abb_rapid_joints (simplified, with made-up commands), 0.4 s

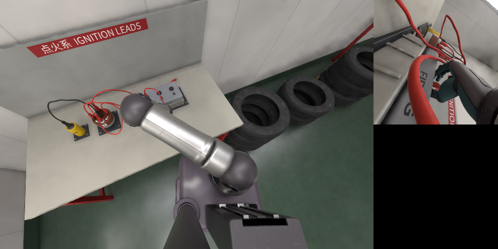R joints -60 77 -29 93 -18 -83 -51, 505 473 129, 81 56 -15, -56 83 8, 28, tips 15 25 124, 24 68 125, 6 68 125, -10 40 66, -21 39 59. Torso joints 823. Base. Camera 3 156 837, 43 -1 -90, -2 -100 0
MoveAbsJ [-60.4,76.8,-28.8,92.7,-18.1,-83.4,-50.6], v10, fine, tool0;
g_MoveTo 27.7;
Set_thumb [15.4,25.5,124.1];
Set_index [23.8,68.2,125.3];
Set_middle [6.4,68.2,125.1];
Set_ring [-10.0,39.7,65.8];
Set_little [-21.1,38.9,59.5];
Set_torso [823.3];
Set_base [0.0,0.0,0.0];

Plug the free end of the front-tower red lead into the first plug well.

MoveAbsJ [-62.1,75.9,-30.3,93.7,-17.9,-80.6,-53.1], v20, fine, tool0;
g_MoveTo 27.6;
Set_thumb [15.3,25.7,124.1];
Set_middle [6.4,68.9,125.2];
Set_ring [-10.2,40.0,65.7];
Set_little [-20.7,38.8,59.6];
